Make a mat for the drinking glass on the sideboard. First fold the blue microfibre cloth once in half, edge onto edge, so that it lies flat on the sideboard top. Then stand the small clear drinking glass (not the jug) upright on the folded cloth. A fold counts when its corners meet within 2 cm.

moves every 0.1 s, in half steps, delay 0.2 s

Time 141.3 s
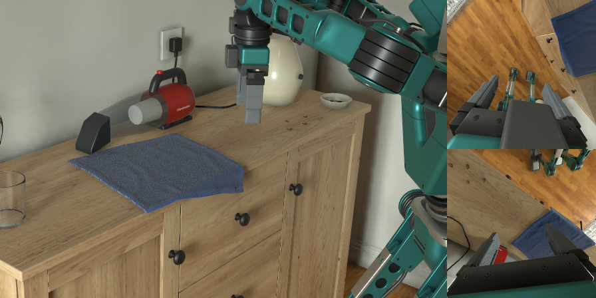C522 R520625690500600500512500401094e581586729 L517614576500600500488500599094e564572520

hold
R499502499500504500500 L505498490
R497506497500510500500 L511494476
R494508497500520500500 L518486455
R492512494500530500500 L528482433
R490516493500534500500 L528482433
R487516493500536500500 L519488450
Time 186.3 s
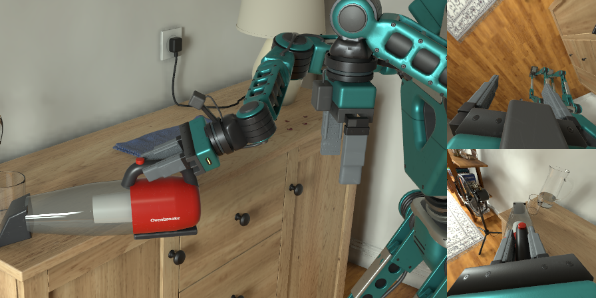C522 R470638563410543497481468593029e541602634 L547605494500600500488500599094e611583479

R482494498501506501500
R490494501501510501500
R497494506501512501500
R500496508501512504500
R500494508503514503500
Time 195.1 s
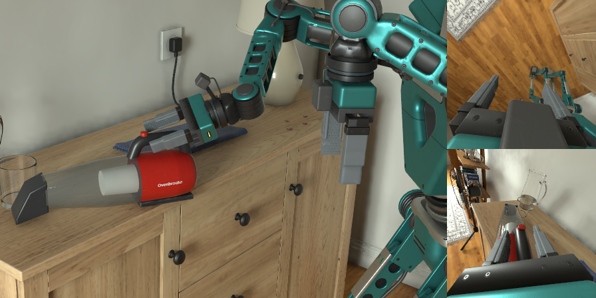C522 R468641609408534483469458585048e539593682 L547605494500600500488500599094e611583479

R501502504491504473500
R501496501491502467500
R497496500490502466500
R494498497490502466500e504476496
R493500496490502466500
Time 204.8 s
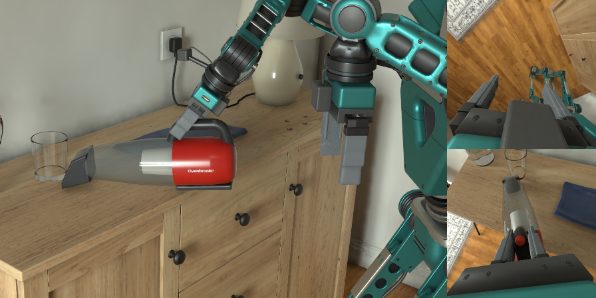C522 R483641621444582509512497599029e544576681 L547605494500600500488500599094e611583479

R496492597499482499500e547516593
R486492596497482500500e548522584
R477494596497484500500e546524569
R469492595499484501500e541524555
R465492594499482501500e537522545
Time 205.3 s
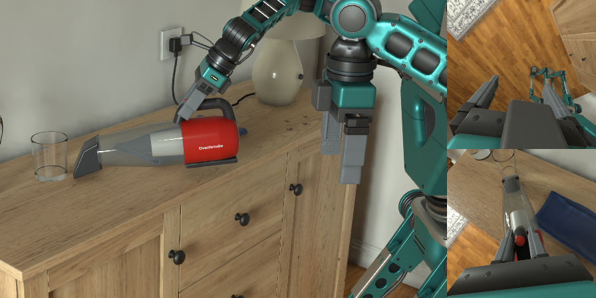C522 R483640649446584495491500600029e557580709 L547605494500600500488500599094e611583479

R460492589499482501500
R449490581500482503500
R437490570500482503500
R428492557500482500500
R425494543500482500500
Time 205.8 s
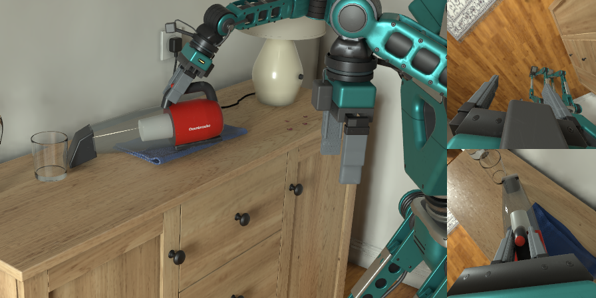C522 R473640674448584482471502596029e565588720 L547605494500600500488500599094e611583479

R430492522500486500500
R439492505501490501500
R448492491501494501500
R455494487501494501500
R466492488
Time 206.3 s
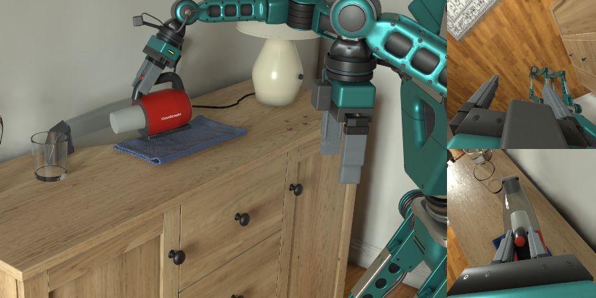C522 R456640684452584474457504590029e553593710 L547605494500600500488500599094e611583479

R478492491500498500500
R489492494500498500500
hold
hold
hold
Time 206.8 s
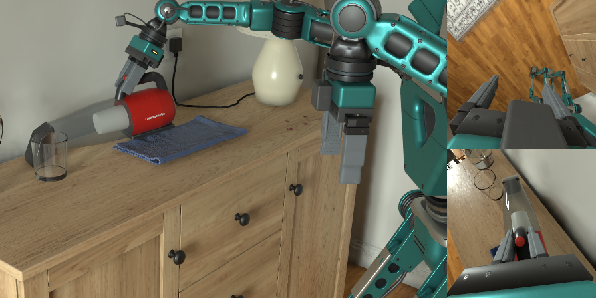C522 R445640682453584472453503588029e545595698 L547605494500600500488500599094e611583479

hold
hold
hold
R506492500
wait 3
R502494496499498499500
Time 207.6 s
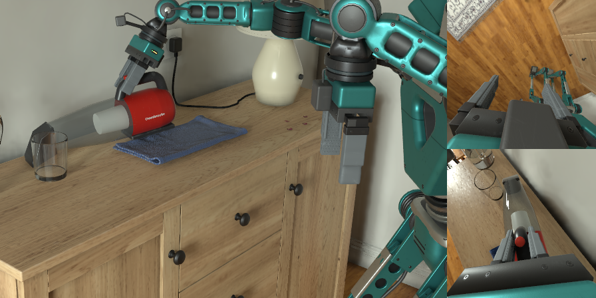C522 R446639682453584472453503588029e545595698 L547605494500600500488500599094e611583479

R503494492496494498500
R503496486494492497500
R505496482494488497500
R505496479493486498500
R506494480493488498500
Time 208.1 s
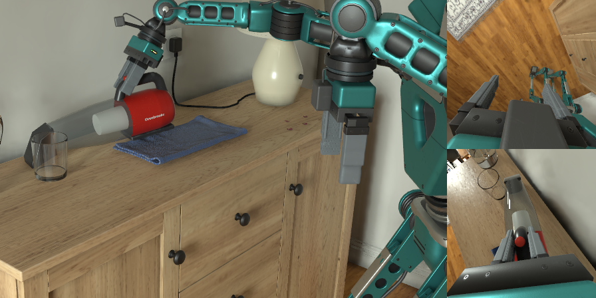C522 R446640680455584468450506586029e544596696 L547605494500600500488500599094e611583479

R508494479496488498500
R509494478496486498500
R513494476497484497500
R515494475499482499500
R515492478499484501500
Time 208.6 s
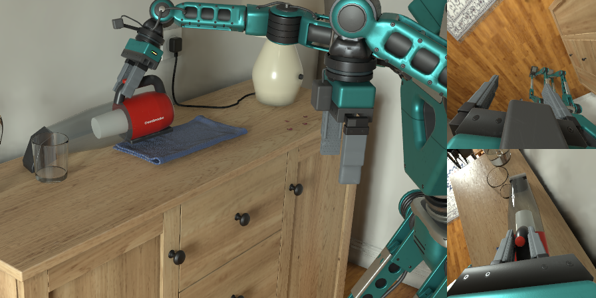C522 R446640675460583461441510580029e542597693 L547605494500600500488500599094e611583479

R512492481499486501500
R512490481497484500500
R513492479497484500500
R515492481499484501500
R516492482499484501500
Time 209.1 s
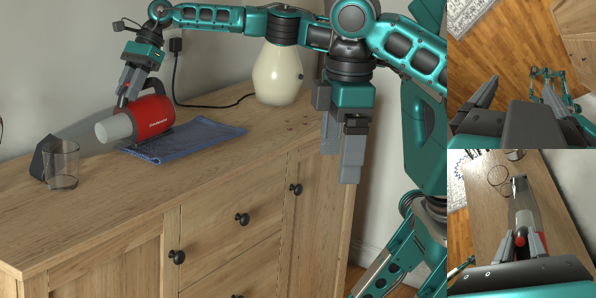C522 R449640669466583455430510571029e542598691 L547605494500600500488500599094e611583479

R516492479497482500500
R515492481499484499500
R515494483500486500500
R516494485499484501500
R516492488497484500500
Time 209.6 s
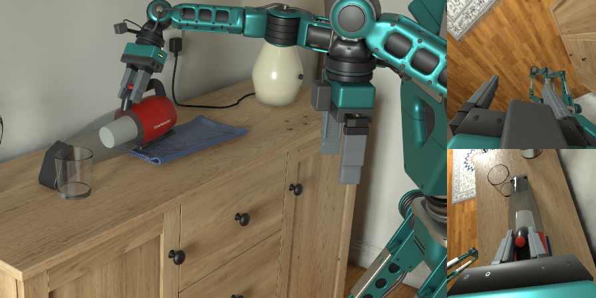C522 R452640664472583452422509562029e541598690 L547605494500600500488500599094e611583479

R513492488499486499500
R512492489499490499500
R510492493497492500500
R507494496497494500500
hold
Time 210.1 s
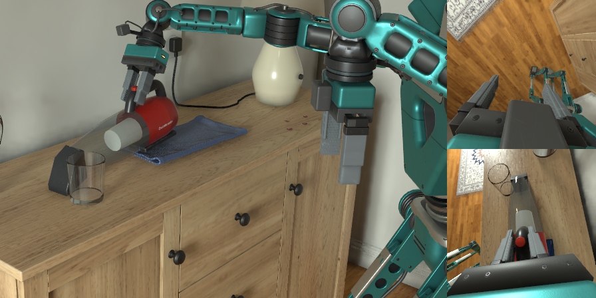C522 R454640661477583449416509553029e541598689 L547605494500600500488500599094e611583479

hold
hold
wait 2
R505492509500500500500
R507492519500502500500
R507492534501508501500
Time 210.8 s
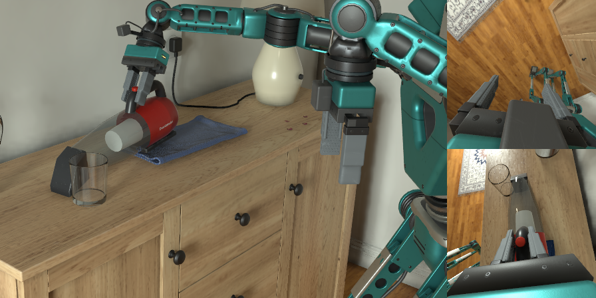C522 R454640661477582448415510552029e541598689 L547605494500600500488500599094e611583479

R509492544503512503500
R508492553503512503500
R508492555501510504500
R509492563501508504500
R511490570503508503500
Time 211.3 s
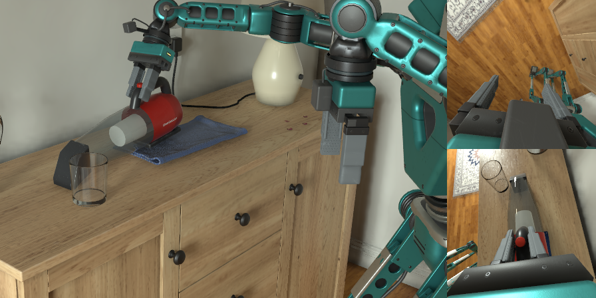C522 R456640670473583451419508558029e545598698 L547605494500600500488500599094e611583479

R511490572504508504500e524490535
R512492571505508506500e526490536
R512492571505508506500e522494532
R509492571505506506500
R505492569504504507500
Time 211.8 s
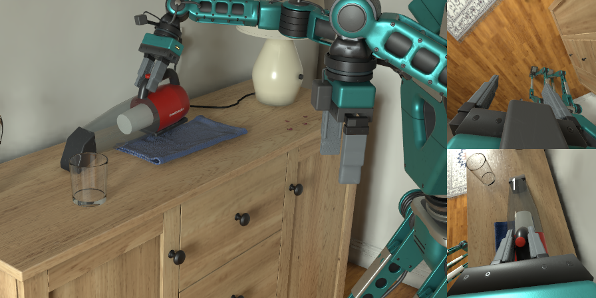C522 R459639686467583455422504563029e551597708 L547605494500600500488500599094e611583479

R504494565505504509500
R500494561507504507500
R500492558504502507500
R500496547504502507500
R502500537501502507500
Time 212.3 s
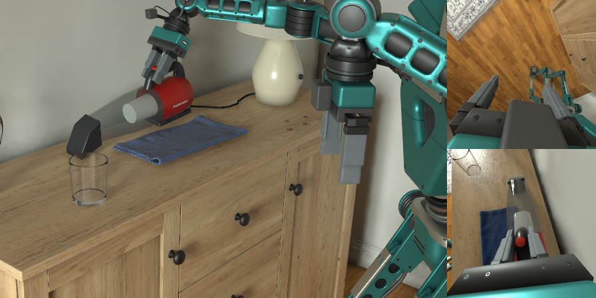C522 R461639707460582460425495566029e555598712 L547605494500600500488500599094e611583479

R502504528500502506500
R504506521498502507500
R504506513498500507500
R504506510497500506500
R505506506496500504500
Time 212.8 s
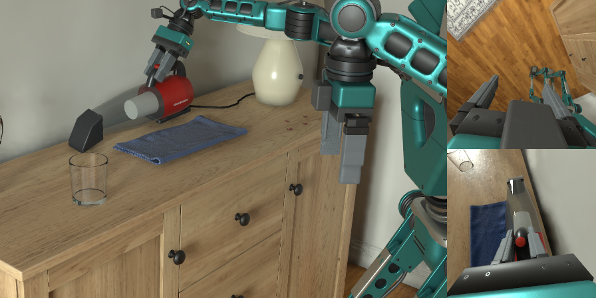C522 R461641716455580460426491567029e556600714 L547605494500600500488500599094e611583479

R505506506496500504500
R504504504497500503500
R503502503499500501500
hold
R503496500
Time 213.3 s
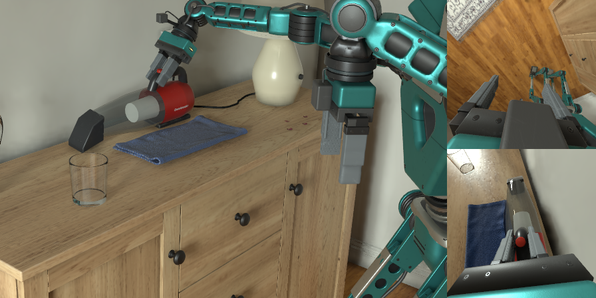C522 R462645718452576457426491567029e558603716 L547605494500600500488500599094e611583479

hold
hold
R501498501
R500504500500500500540
R500504500500500500540
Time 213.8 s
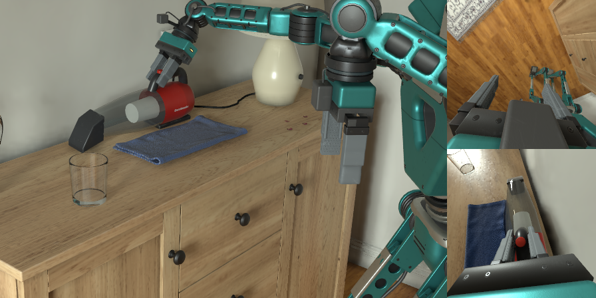C522 R462645718452576456426491567029e558603716 L547605494500600500488500599094e611583479

R501504499500500500540
R501504499500500500540
R503502500500500500536
hold
hold
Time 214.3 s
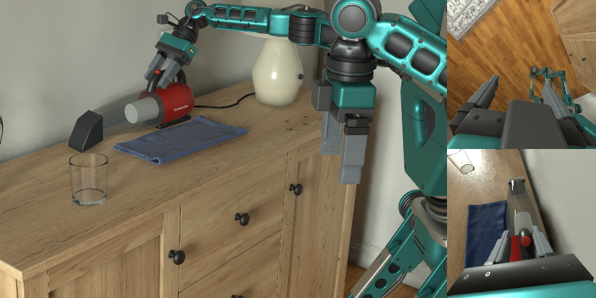C522 R462645718451576456426492567049e558603716 L547605494500600500488500599094e611583479

hold
R500500500
hold
R500498500
R503490503
R507480507
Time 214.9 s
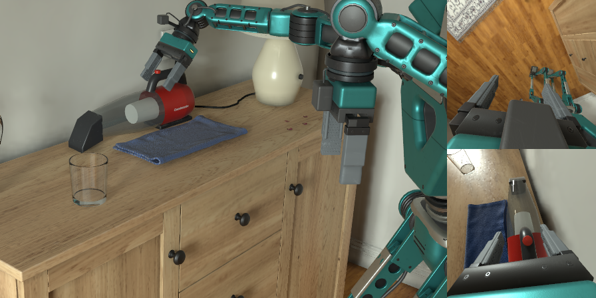C522 R462645718451576456426492567076e558603716 L547605494500600500488500599094e611583479

R514468512
R522456512500500500518
R531446504
R534442490
R528454465499502501500
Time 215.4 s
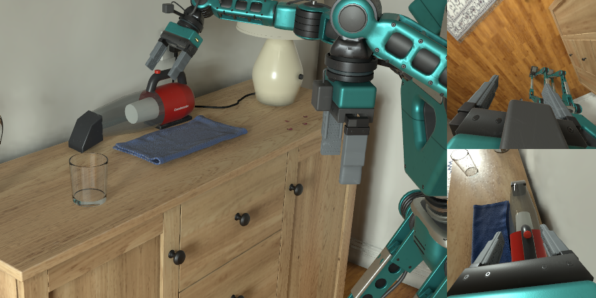C522 R466637721451576456426492567076e561600719 L547605494500600500488500599094e611583479

R516470444497506503500
R500490421494510503500
R486504403494514503500e507494504
R481514395494514503500e497494497
R481512395494514505500e490496493
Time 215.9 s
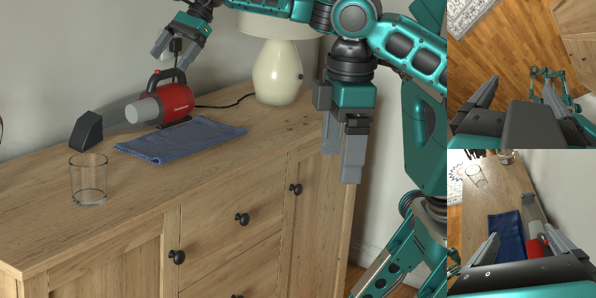C522 R470629706447574457431492572094e572598727 L547605494500600500488500599094e611583479

R480514398494514505500e482494487
R480510398491514505500
R480512398493514504500
R480514398493514504500
R479512396493514504500
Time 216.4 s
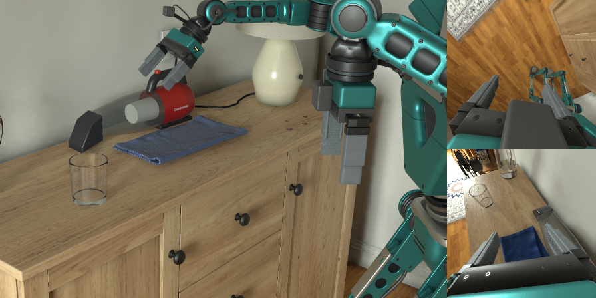C522 R464632677438568461442493581094e568596724 L547605494500600500488500599094e611583479

R480512398493516504500
R480512398494516505500
R479510399494514505500e454482439
R480512400493514504500
R480512400493516504500
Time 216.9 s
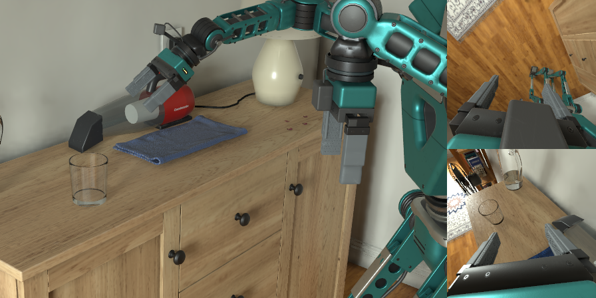C522 R458635651431564466453495588094e556593713 L547605494500600500488500599094e611583479

R482516405493514504500
R483518409494512505500
R484520416496510504500
R487520422497508503500
R489518442497506503500e481510441
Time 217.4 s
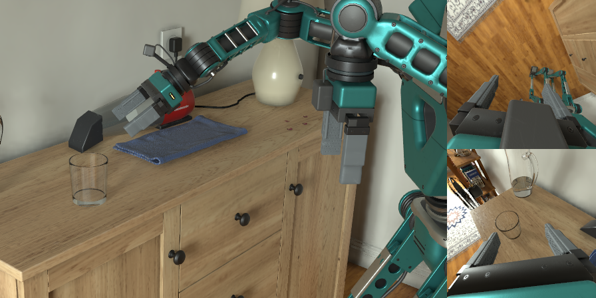C522 R452640621424559472465499594094e543594693 L547605494500600500488500599094e611583479

R493512460
R496504481
R499502496500502500500
hold
hold
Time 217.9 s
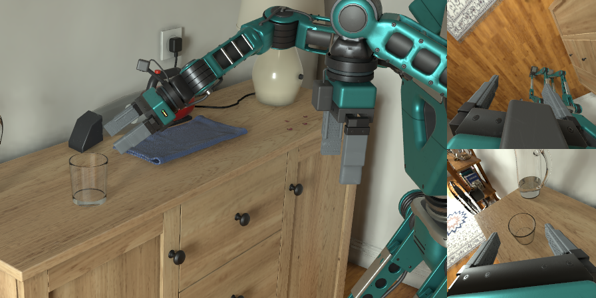C522 R450643610422557474469500595094e538597680 L547605494500600500488500599094e611583479

hold
hold
hold
R499502501
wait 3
R493510498
R483522494
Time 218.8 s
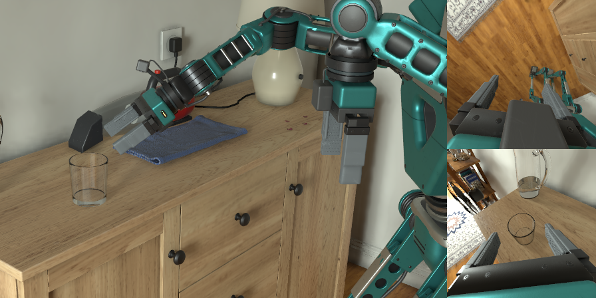C522 R449643610422557475469500595094e538597679 L547605494500600500488500599094e611583479

R473540489
R465552486499498501500
R461556485
R461552485
R465542486
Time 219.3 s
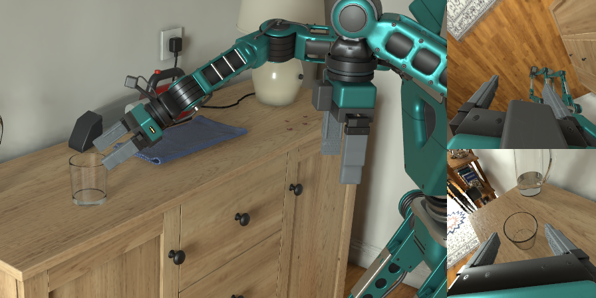C522 R443653607422557474468500595094e537603673 L547605494500600500488500599094e611583479

R469530488
R478518491
R487510495
R493504498
hold
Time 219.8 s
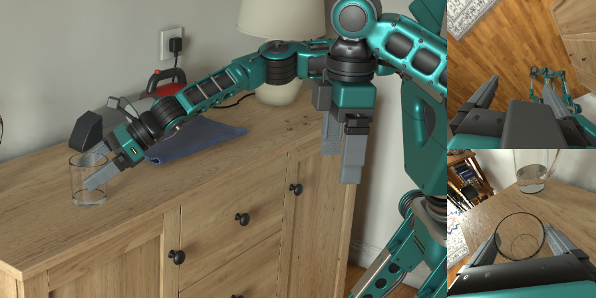C522 R434662604422557474468500595094e536612659 L547605494500600500488500599094e611583479

hold
R500498500500500500478
hold
hold
hold
hold
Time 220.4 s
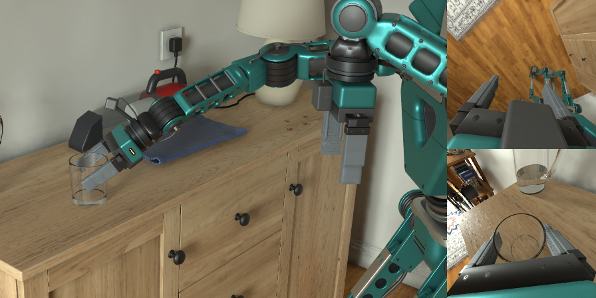C522 R434663604422556474468500595084e537613658 L547605494500600500488500599094e611583479

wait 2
R501494501
R503484506
R507464513
R509452522
R509456522
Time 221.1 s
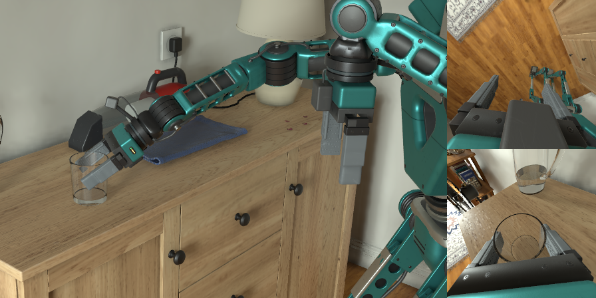C522 R434661605422557474468500595082e536612659 L547605494500600500488500599094e611583479

R507468516
R504484507
hold
hold
hold
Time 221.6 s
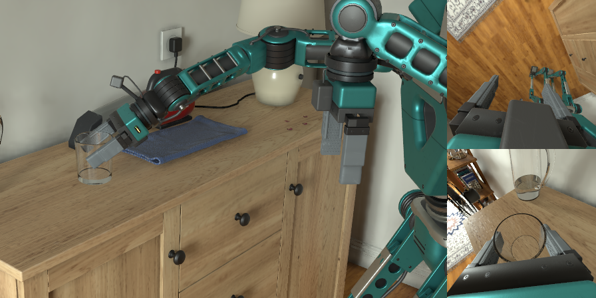C522 R436652609422556474468500595082e536606668 L547605494500600500488500599094e611583479

hold
hold
R501498499
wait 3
R509496519499504501500e501486521 Le500500500
R520496542499508501500
R532494572500510500500
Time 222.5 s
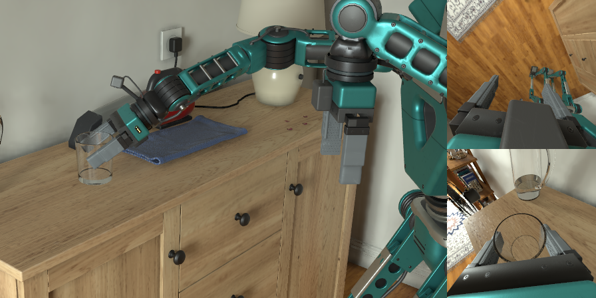C522 R436652609422557474468500595082e536606668 L547605494500600500488500599094e611583479

R541492590500514500500
R546492599500516500500
R548492601500516500500
R548492603500516500500e538490587
R548492603500516500500e543486581
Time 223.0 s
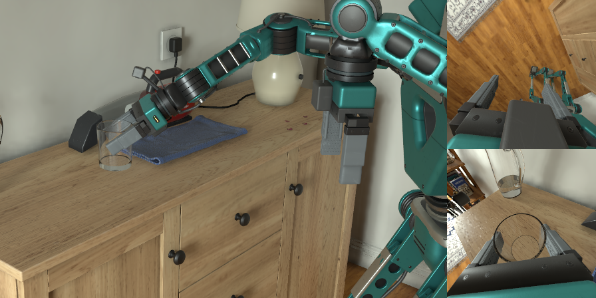C522 R446651628419556482479500598082e541602689 L547605494500600500488500599094e611583479

R546496602500516500500
R545500600501516499500
R545502598501514499500
R545504598500514500500
R545506598500516500500e558504556
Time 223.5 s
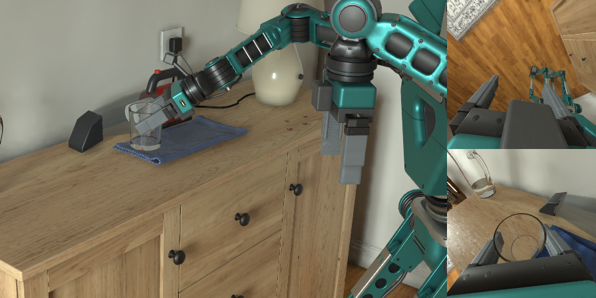C522 R460650656417556495494500600082e554600711 L547605494500600500488500599094e611583479

R544506596500516500500e563498553
R544510590500512500500
R540514583500510500500
R533524570499508499500
R527532555
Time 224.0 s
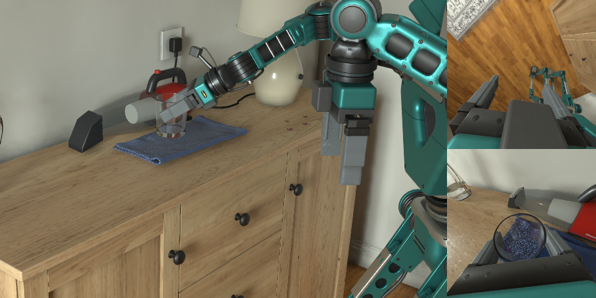C522 R473652683417556506507500600082e571602727 L547605494500600500488500599094e611583479

R516532534500502500500
R509528519
R504520507
R501514501500500500512
hold
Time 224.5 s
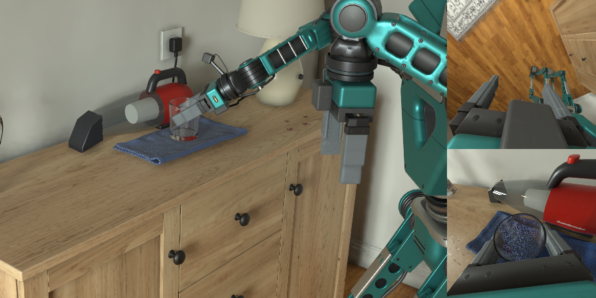C522 R479659695418556509511501599082e581605732 L547605494500600500488500599094e611583479

R500506500
hold
hold
hold
hold
